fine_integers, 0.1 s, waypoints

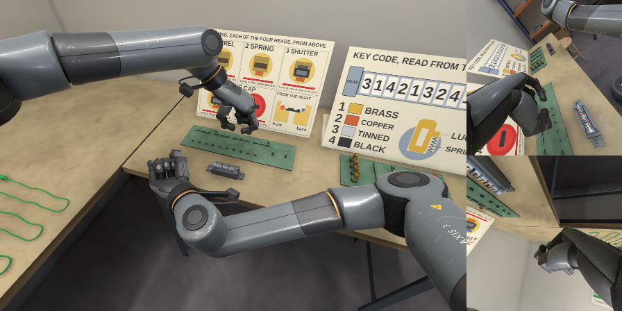R 481 201 968, 81 37 46, 16 61 -78, 0, tips 38 63 102, 25 42 64, 6 40 65, -13 37 59. L 588 41 942, 0 1 -100, 4 100 1, 5, tips 17 -31 108, 25 -62 109, 6 -44 74, -13 -40 67. Base. Head 6 46. Camera 130 8 1322, 69 7 -72, 10 -99 0
48061,20126,96790,-7563,8194,-5658,0,3771,6318,10229,2476,4237,6440,560,4028,6452,-1300,3734,5934,58811,4055,94246,620,31374,82,524,1747,-3093,10769,2528,-6152,10885,560,-4383,7443,-1312,-4034,6654,0,0,0,1001,8035

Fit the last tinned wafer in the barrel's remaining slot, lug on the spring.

done
